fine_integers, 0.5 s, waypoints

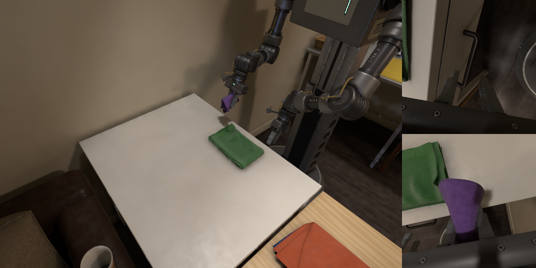R 460 -146 913, 28 3 -96, 10 -99 0, 22. L 356 74 776, 46 7 -88, -88 -13 -47, 36. Base. Camera 1113 628 1627, -39 -63 -68, -85 52 0
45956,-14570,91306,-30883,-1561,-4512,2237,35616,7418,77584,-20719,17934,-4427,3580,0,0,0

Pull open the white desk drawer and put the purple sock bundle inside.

44747,-14115,91388,-30880,-1752,-4560,1610,38963,7673,71198,-20327,17941,-4306,2680,-28,0,3
